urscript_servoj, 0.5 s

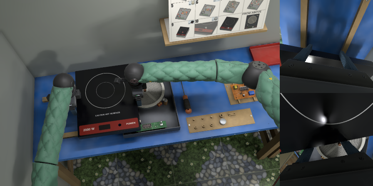R joints 72 6 -86 81 -109 90 -8, 764 209 114, -1 -2 -100, 99 -13 -1, 90. L joints 43 54 -41 90 63 -97 105, 804 514 116, 0 1 -100, 99 -13 0, 90. Torso joints 767. Base. Camera 105 317 1415, 46 -8 -89, -26 -96 -5
servoj([1.2491, 0.1074, -1.4942, 1.4157, -1.9002, 1.5721, -0.1444]) # right
rq_move(47) # right
servoj([0.7451, 0.9445, -0.7089, 1.5682, 1.1038, -1.6916, 1.8327]) # left
rq_move(45) # left
set_torso([0.767])
set_base([0.000, 0.000, 0.0000])

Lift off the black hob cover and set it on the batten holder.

servoj([1.2649, -0.1044, -1.5020, 1.1723, -1.9033, 1.5401, -0.1701]) # right
servoj([0.7549, 0.9841, -0.6747, 1.4175, 1.1256, -1.6556, 1.6625]) # left
rq_move(47) # left
set_base([0.000, 0.000, -0.0006])
